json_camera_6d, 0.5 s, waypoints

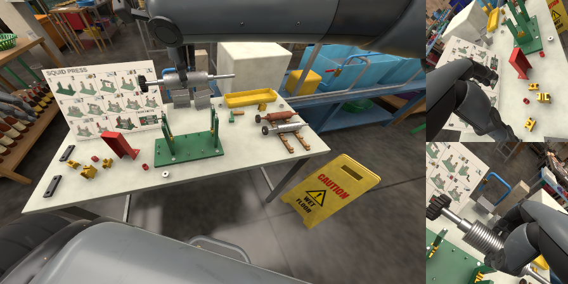R -84 -181 398, 0 64 77, -22 -75 63, 34, tips 17 22 124, 26 72 124, 6 72 124, -15 72 121. L -559 -44 373, 0 64 77, -76 50 -42, 96, tips 17 13 122, 29 -106 123, 6 -107 125, -18 -107 121. Base. Head 14 50. Camera 1312, 0 -64 -77
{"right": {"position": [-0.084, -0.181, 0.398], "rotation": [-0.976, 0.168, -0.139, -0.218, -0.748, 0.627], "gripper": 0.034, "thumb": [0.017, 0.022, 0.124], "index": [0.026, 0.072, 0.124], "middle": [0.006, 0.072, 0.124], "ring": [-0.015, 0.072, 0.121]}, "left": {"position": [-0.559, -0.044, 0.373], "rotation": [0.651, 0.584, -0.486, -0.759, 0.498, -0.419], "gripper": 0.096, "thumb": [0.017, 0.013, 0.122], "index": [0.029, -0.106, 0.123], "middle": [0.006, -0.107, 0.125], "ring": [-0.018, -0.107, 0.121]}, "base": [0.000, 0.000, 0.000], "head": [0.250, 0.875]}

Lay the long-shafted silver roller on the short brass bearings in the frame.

{"right": {"position": [-0.094, -0.109, 0.483], "rotation": [-0.979, 0.160, -0.129, -0.206, -0.751, 0.627], "gripper": 0.019, "thumb": [0.023, 0.066, 0.105], "index": [0.024, 0.045, 0.115], "middle": [0.006, 0.058, 0.119], "ring": [-0.015, 0.065, 0.120]}, "left": {"position": [-0.557, -0.045, 0.373], "rotation": [0.651, 0.584, -0.485, -0.759, 0.498, -0.419], "gripper": 0.096, "thumb": [0.017, 0.013, 0.122], "index": [0.029, -0.106, 0.123], "middle": [0.006, -0.107, 0.125], "ring": [-0.018, -0.107, 0.121]}, "base": [0.000, 0.000, 0.000], "head": [0.250, 0.875]}
